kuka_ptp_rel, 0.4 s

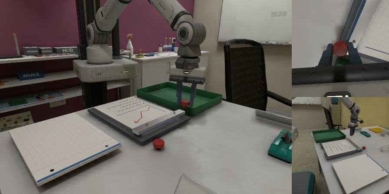R joints -10 53 75 0 52 -119, 707 118 92, 0 0 -100, -77 -64 0, 32. Torso joints 486. Base. Camera 1188 -293 318, -83 45 -32, 47 88 1

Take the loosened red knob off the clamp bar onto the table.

PTP_REL {A1 -0.82, A2 6.50, A3 -13.60, A4 0.17, A5 7.25, A6 44.34}
GRIP(21.7)
